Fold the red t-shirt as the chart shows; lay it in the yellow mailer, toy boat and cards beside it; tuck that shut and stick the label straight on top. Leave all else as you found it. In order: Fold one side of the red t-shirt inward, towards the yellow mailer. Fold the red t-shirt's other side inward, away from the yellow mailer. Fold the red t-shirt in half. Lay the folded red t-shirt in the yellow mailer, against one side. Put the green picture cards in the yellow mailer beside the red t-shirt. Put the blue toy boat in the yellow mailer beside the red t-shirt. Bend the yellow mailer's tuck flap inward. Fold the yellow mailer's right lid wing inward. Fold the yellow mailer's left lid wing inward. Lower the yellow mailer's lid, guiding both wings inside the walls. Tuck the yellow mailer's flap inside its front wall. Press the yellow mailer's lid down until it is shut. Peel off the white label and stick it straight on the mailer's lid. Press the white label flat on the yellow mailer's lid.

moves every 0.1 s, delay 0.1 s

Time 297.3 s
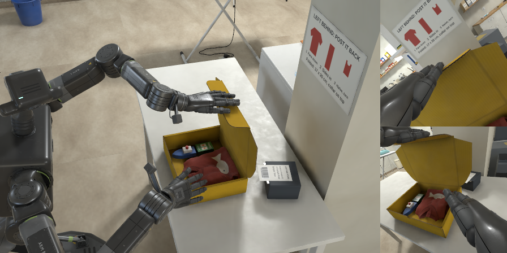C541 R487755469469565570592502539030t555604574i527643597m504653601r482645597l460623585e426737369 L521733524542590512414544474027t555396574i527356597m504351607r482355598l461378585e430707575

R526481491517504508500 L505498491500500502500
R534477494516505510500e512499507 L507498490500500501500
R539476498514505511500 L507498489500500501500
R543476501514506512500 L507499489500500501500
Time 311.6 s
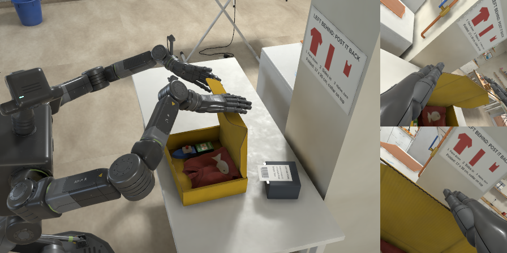C541 R525729521533594510590466527029t555604574i527644596m504653602r483645597l460623585e462705434 L505735578516509402403481483029t556396575i526357597m505347602r482355598l460377585e400756618

hold
hold
R499503499500500498500
R500507499500500497500
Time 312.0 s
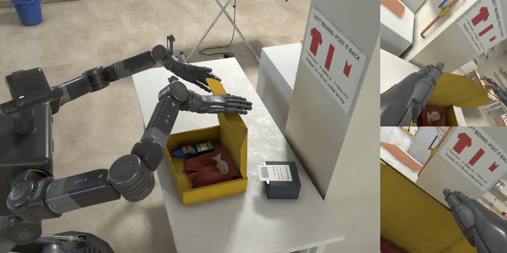C541 R525729520533594510590465527029t555604574i527644596m504653602r483645597l460623585e462706434 L505735577516509402403481483029t556396575i526357597m505347602r482355598l460377585e400756618

R500510499501500497500
R501510499501500497500
R501511499501500497500
R501511499501500497500
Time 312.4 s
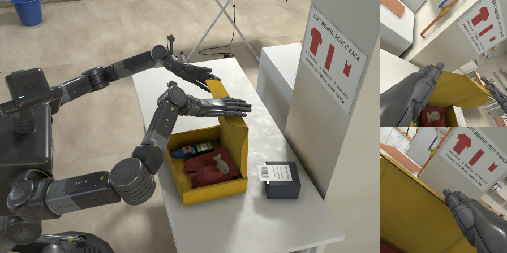C541 R526733521538592511588461526029t555604574i527644596m504653602r483645597l460623585e462708433 L505735577516509402403481483029t556396575i526357597m505347602r482355598l460377585e400756618

R501509499501500497500
R501508499501500497500
R501507499
R501507499500500498500
